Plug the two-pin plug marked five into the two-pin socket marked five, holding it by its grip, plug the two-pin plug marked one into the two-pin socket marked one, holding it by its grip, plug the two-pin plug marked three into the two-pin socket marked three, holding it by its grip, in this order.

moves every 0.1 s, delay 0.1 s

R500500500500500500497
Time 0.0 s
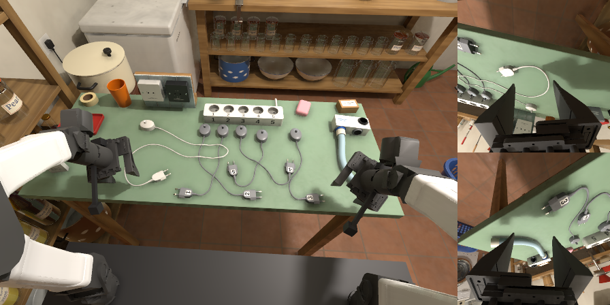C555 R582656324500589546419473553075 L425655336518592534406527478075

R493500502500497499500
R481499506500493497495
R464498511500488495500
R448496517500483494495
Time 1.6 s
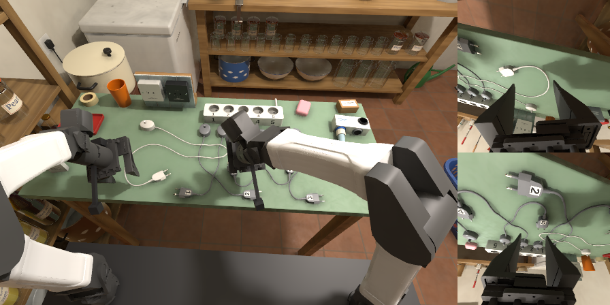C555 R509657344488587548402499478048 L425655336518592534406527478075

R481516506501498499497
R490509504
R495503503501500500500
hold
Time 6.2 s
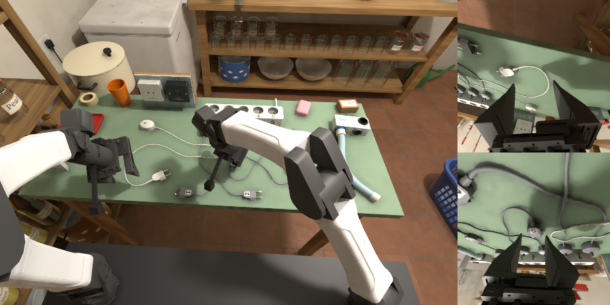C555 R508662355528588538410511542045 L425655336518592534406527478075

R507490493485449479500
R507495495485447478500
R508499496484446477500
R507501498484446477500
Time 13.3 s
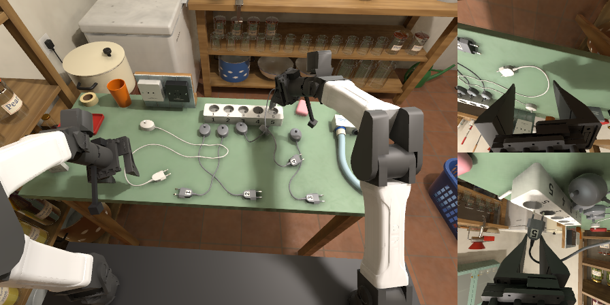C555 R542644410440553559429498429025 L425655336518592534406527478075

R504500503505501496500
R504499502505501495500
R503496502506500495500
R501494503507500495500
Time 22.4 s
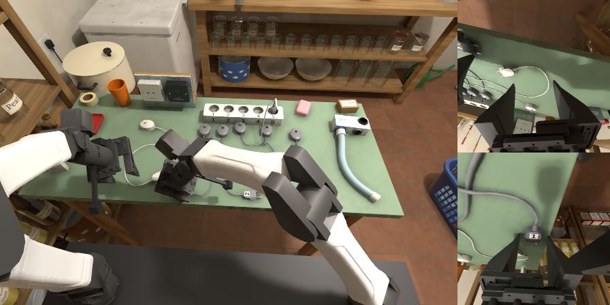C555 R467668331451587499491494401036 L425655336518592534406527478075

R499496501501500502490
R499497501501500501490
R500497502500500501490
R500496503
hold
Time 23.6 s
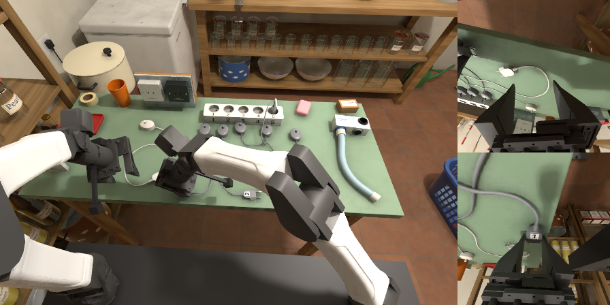C555 R467662331450587499486490401034 L425655336518592534406527478075

R509472519475533504500 L506497500502509503500
R512483520472536505500 L512493500505519506494
R514492519469536504500 L520488500509531510500
R515496518468536504500 L526484500511540512495
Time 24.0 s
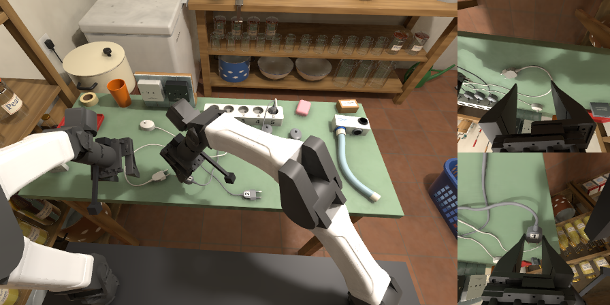C555 R471654338444583494450461422034 L429654336519592535402522497066

R514496519468536504500 L529482500512545514500
R514495519468536504500 L531482499513547515494
R512493520467535504500 L532481499514548515500
R512492521468534505500 L533480499515548515494
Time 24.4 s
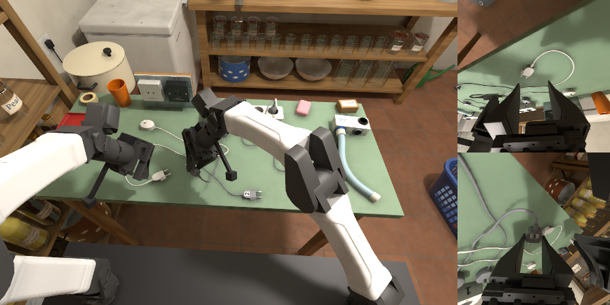C555 R476653345438577489428438468034 L439648336524590537414502551055

R510495518472528504500 L534480499516548515500
R508500513478521503500 L534480499517548515494
R506504508486512502500 L533480500517547515500
L533480499518547515495
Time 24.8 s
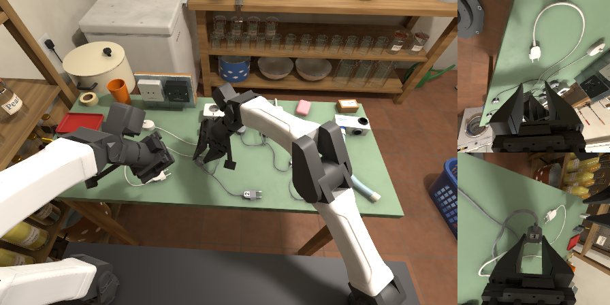C555 R479651350432572488427432506034 L451642336531587538457476587043

L532480498518547514500
L532480497519546514494
R499502499 L531482497519546514500
L532485498519544513497
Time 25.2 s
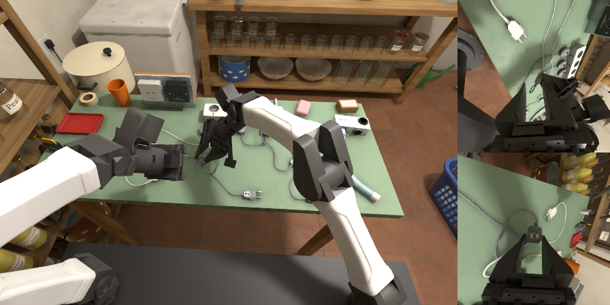C555 R479651350431572487427432508034 L462635335539584538514454587032

L533497503517538512500
L534508507515531509500
L528517509509520506500
L518520509505510504500
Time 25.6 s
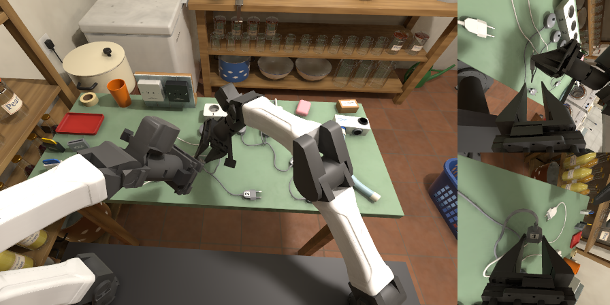C555 R479651351431572488427432508034 L473636337544582537550444566029

L509515506
hold
hold
hold
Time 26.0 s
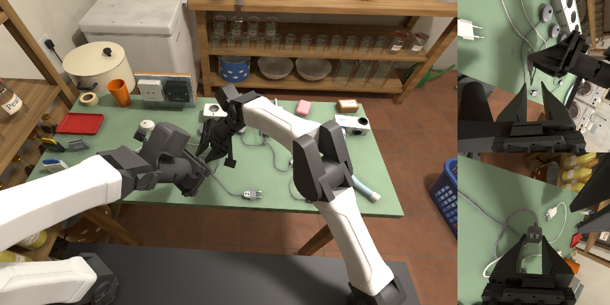C555 R479651351431572488427432508034 L475639338544582537552443564029

L501510504500502502500
L502518508500503503500
L503525511500504503500
R499502499 L503526512500503503500
L505525512500502502500
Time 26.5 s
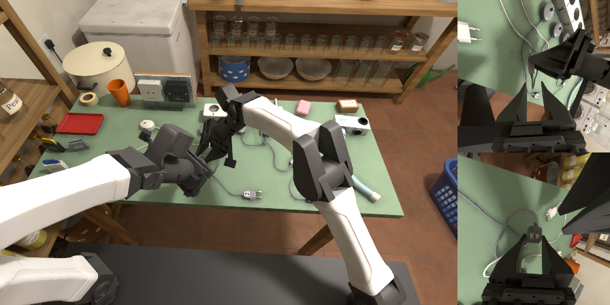C555 R479651351431572488427432508034 L476645341543583535556445562029

L507524509
L506521507499501501500
L504518504
L502512502499500501500
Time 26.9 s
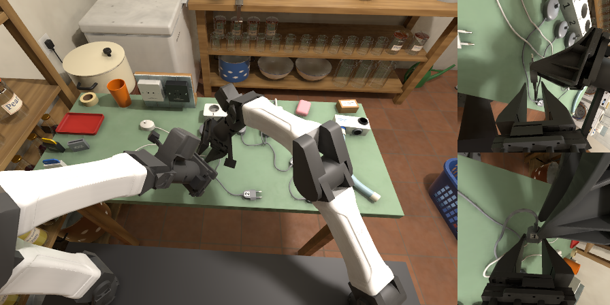C555 R479652351431572487427432508034 L478652344542584534558446561029

hold
L500503500
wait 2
L500500503
L499497506501501500500
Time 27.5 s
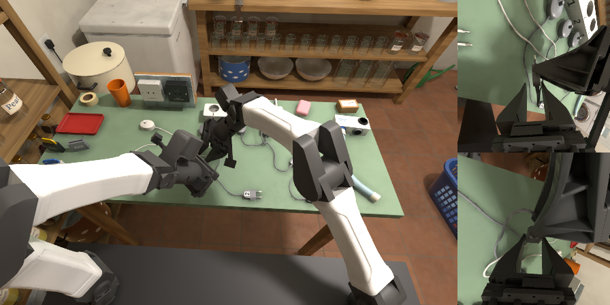C555 R479652351431572487427432508034 L478654344542585534558447562029

L500495507
L500495508
L501496506500501500500
hold
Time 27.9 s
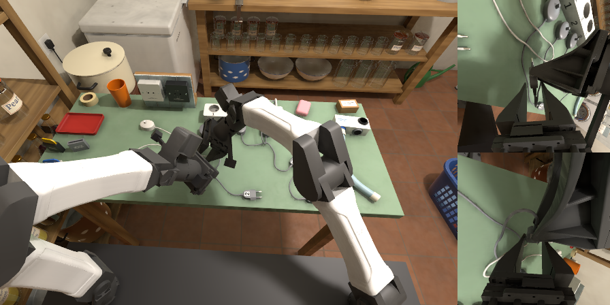C555 R479652351431572487427432508034 L478653346542584534559446561029

hold
L500500500500500500471
hold
hold
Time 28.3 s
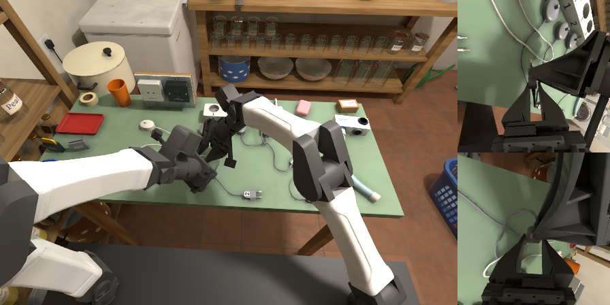C555 R479652351431572487427432508034 L478653346542584534559447561013

hold
L501499501500501500500
hold
L501499501
hold
hold
R499502499499500500518
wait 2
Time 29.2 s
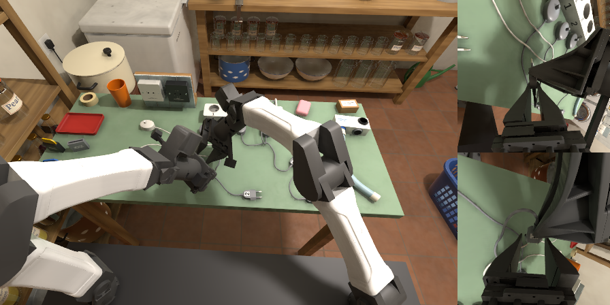C555 R479652351431572487427432508052 L478653346542584534559447561013

hold
R505495500
R517482501
R531473499499500501500 L501498507499496497500
R545468497 L500495518497488491500
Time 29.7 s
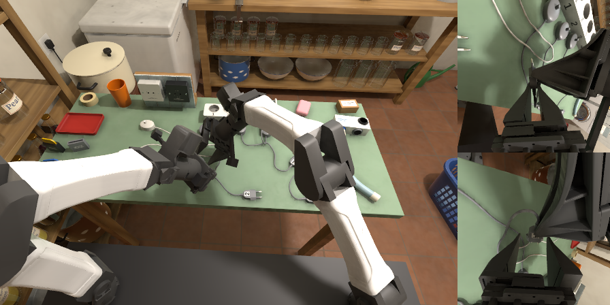C555 R484648351432572486427432509052 L478653347542584534558447562013

R555473492 L498491533493478483500
R559483486501501501500 L496488547490469476500
R561491481 L494487556488464470500
R562496480499500501500 L493486561487462468500
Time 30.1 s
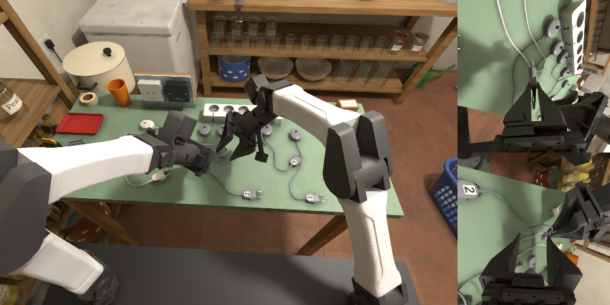C555 R504642347431571488428431509052 L477650360550577540521445581013

R556496483500500502500 L493486562486463466500
R546495485 L493485564485464465500
R531495489 L498486565486468467500
R517496494 L507487567488474471500
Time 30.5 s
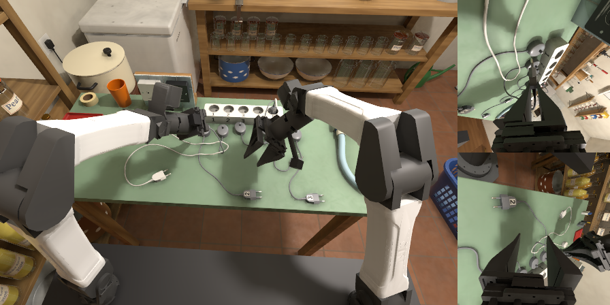C555 R520641343430570488429431509052 L475645381558564550465464586013

R507497497499500501500 L517489566492481479500
L525492561495489487500
L526494553494490490500
R500498499500500501500 L522497544487486486500
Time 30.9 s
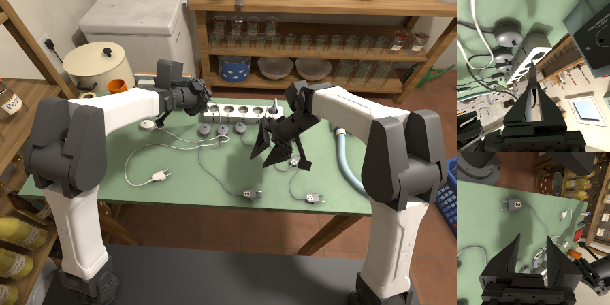C555 R522641342430570488429430510052 L482642401561557556444481581013

L516499534484484484500
L513501525485486485500
L507502516490490490500
L502503510494495494500
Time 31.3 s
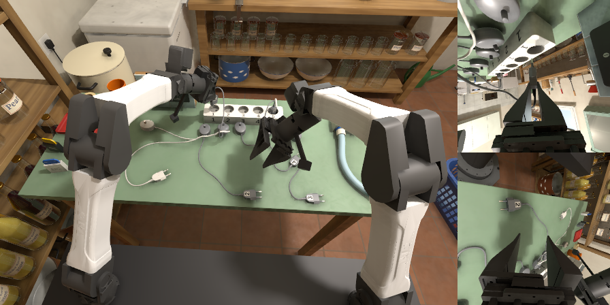C555 R522641342430570488429430510052 L487643410561557556430505571013

L499502505
hold
L499500503
hold
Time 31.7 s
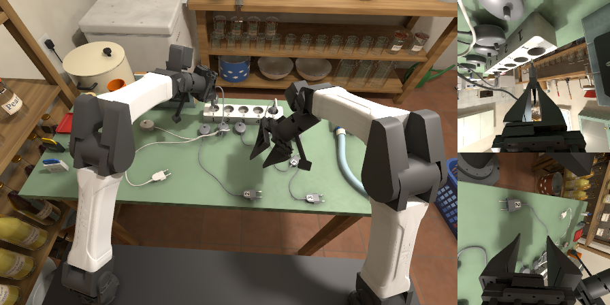C555 R522641342430570488429430510052 L487643411561557555429508570013

hold
hold
hold
hold
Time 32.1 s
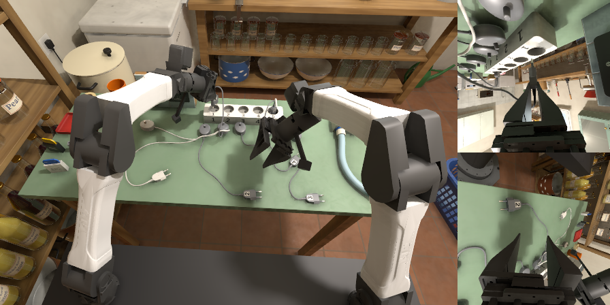C555 R522641342430570488429430510052 L487643411561557555429508570013

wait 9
L499503505
L498505507499501500500
L497507508
L497506508499502501500
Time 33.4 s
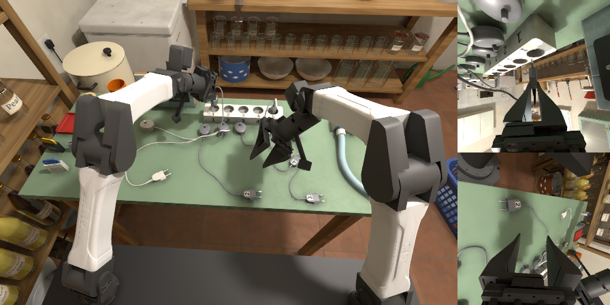C555 R522641342430570488429430510052 L486645412561558554430509570013

L497505508499502501500
L497504508
L497507506500501500500
L498511504500501500500
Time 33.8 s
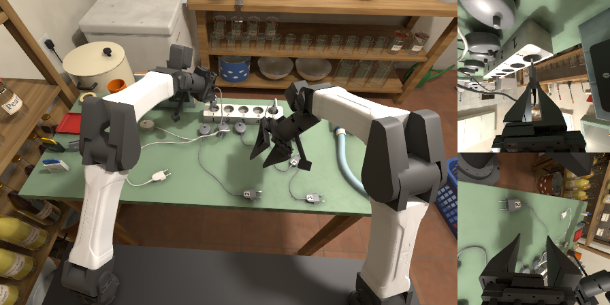C555 R522641342430570488429430510052 L485648414562560551431510572013

L499512504
L498510504
L498505504
hold
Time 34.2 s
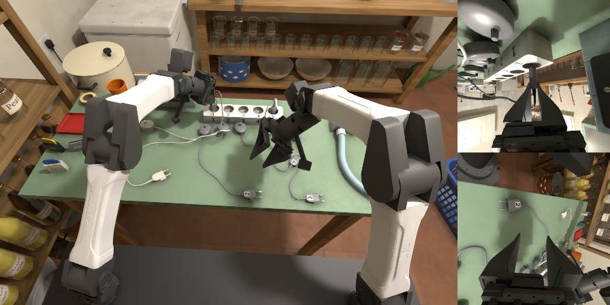C555 R522641342430570488429430510052 L485651414562560551431510572013

hold
hold
L499506500
L500509499500501499500
L499510500
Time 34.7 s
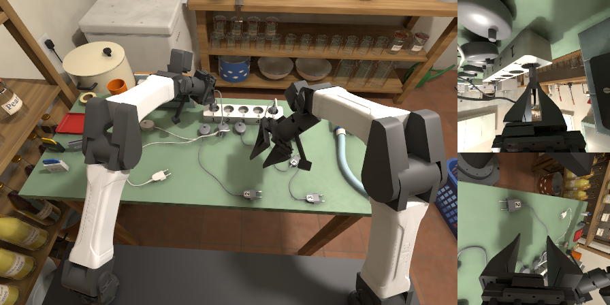C555 R522641342430570488429430510052 L485652414562560551431510572013

L500508501
L499509501
L499510500
L499510500
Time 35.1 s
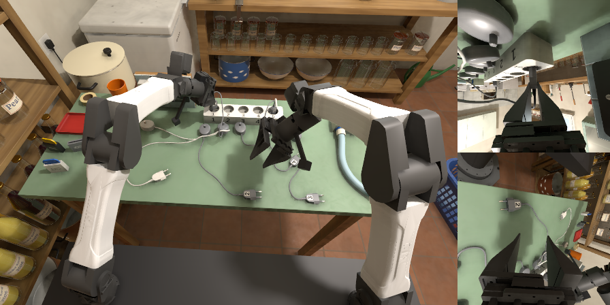C555 R522641342430570488429430510052 L486652414563559550432510573013

L497511501499500501500
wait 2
L499511499498499501500
L498513498497498501500
L495524494494498502500
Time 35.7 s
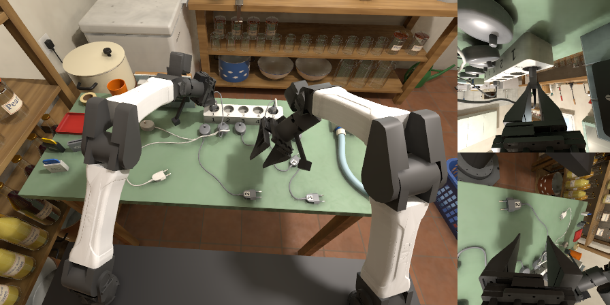C555 R522641342430570488429430510052 L486652414564559550432511573013

L493534490491498503500
L494534489
hold
L495533489492499504500
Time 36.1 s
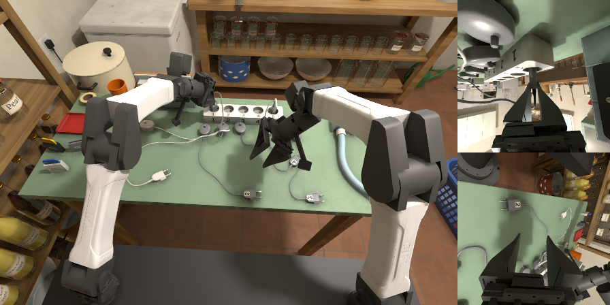C555 R522641342430570488429430510052 L485653414564559550432512572013

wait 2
L495536488492498505500
L496545485491498507500
L489571473483498510500
L481599455472497514500
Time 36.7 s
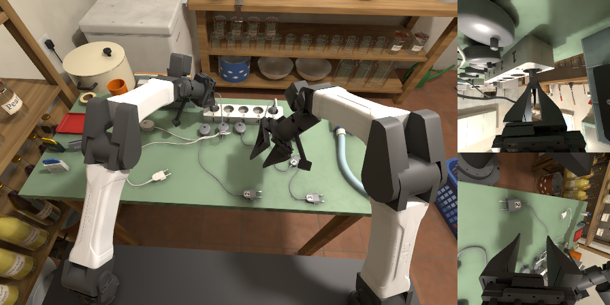C555 R522641342430570488429430510052 L486654413563559550432511573013

L471633426459496519500
L460662394446495525500
L448688363434495530500
L441703343425495534500
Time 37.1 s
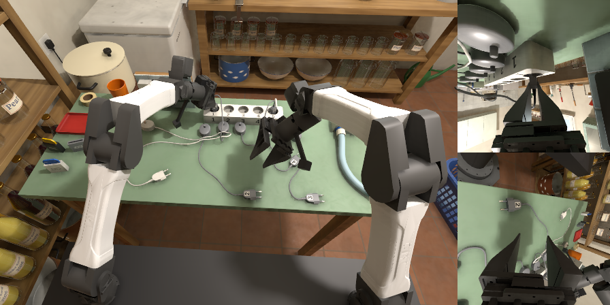C555 R522641342430570488429430510052 L485658412562562549432510573013

L450682369435495529500
R500500500500500500500 L500499500500500500500
hold
hold
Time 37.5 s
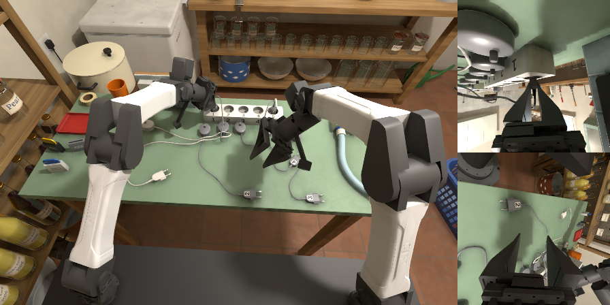C555 R522641342430570488429430510052 L486659413562560549433510573013

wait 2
L497506496497498503500
L498500499498497503500
L498500500
L498500500
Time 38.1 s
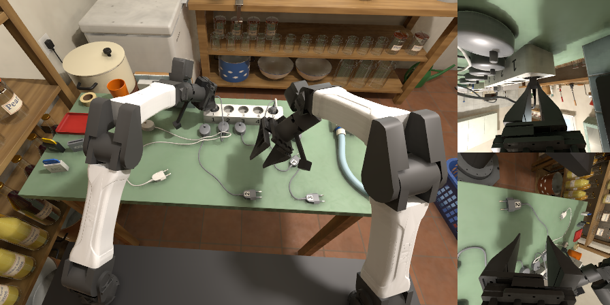C555 R522641342430570488429430510052 L486657413562560551432509573013

hold
hold
R506503498503494495500 L497507496496498502516
R512506495507488490500 L495513492494497503500
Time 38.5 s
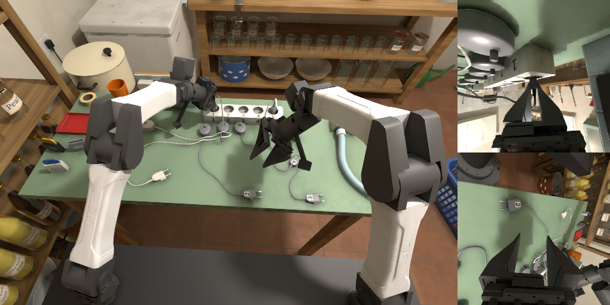C555 R522641342431571487428431508052 L486657413562561550432509573017

R520510492512479484500 L491507488
R524513489514471479497 L488495486
R526514487514466477500 L486479480
R529513487513463476500 L479465477498497501500
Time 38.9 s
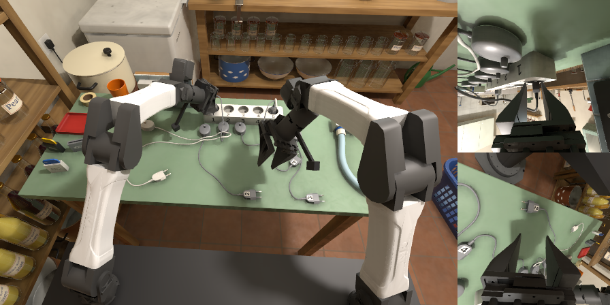C555 R529645338452586482417449476049 L483657409560564548431511571029

R530511487512461477500 L471462470495493501500
R531511488510460477500 L464467462491489501500
R530511489508459478500 L461480452487484501500
R530510489506458478500 L458491445484481501500
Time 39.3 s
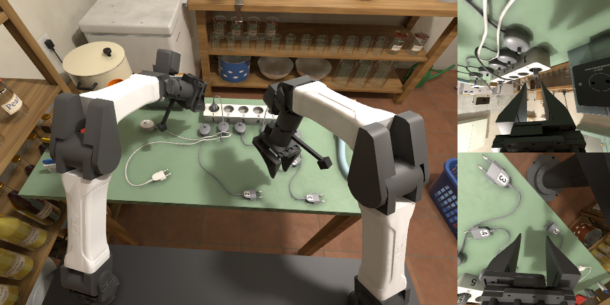C555 R540649334488597480429477433049 L472645398553568550423515562029

R529509488503458478500 L457497439481479500500
R529507488502458478497 L457498438481479500500
R529508488500458479500 L457496438481478500500
R529509489498460480500 L458495438482478500500
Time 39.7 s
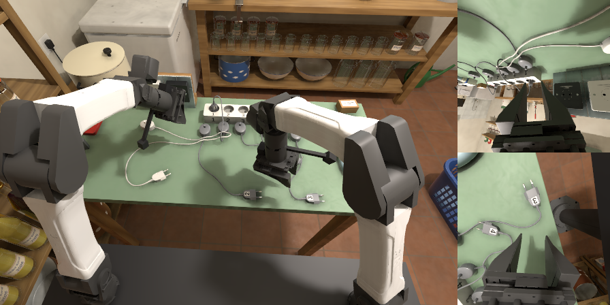C555 R550653330522596485467494406046 L457644378541579546410526536029

R530512488497465482500 L459495439483478500500
R531515488497471484500 L460496439483478499500
R529514489499482490500 L460497441483477499500
R524512492500491495500 L459498442483477499500
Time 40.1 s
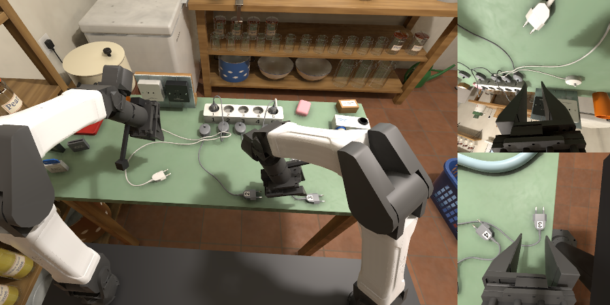C555 R561658327544590494500493400046 L443643358530587539405530506029

R513507495 L457498442483477500500
R507504497 L457498442483478500500
L465498450486482499500
L475498461489486499500
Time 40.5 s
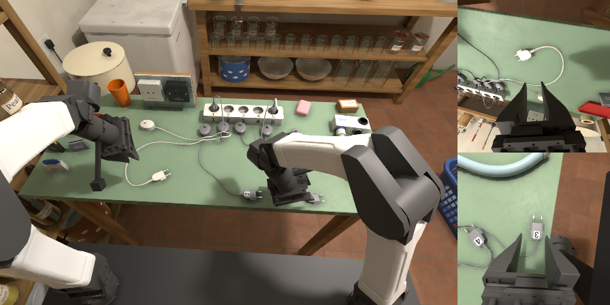C555 R564660325545589496503493400046 L429642340522593529407529476029

L485499475
L493499487497496500500
hold
hold
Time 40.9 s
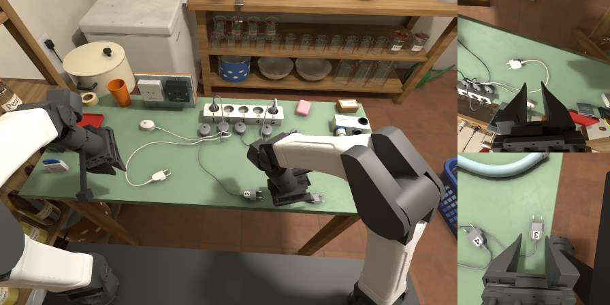C555 R564660325545589495503493400046 L426642334520595525409528468029

R501505497500500499500
R500513494499501498500
R500520493498501498500
R499524495
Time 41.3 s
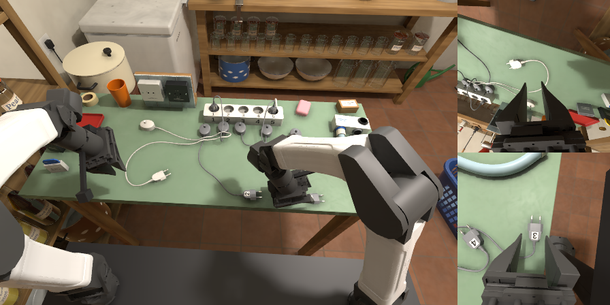C555 R564664324546589494502493400046 L426642334520595525409528468029

R499522496
R500518497
R500512498
R500508498499501500500
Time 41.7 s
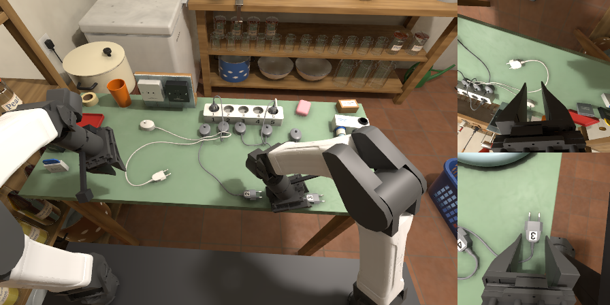C555 R564668323547588494502492400046 L426642334520595525409528468029

R500508498
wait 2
R499509500499501501500
R498511501499501502500
R497512502499500503500
R497512502
